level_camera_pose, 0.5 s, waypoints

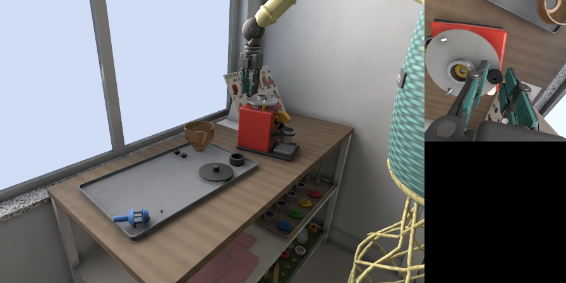R 158 294 1162, 0 100 0, -78 0 62, 29. Base. Camera 1327, 0 42 91, 100 -1 0
R540573541500600500422500562029 B500500500

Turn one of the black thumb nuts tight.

R540574540500600500409500459029
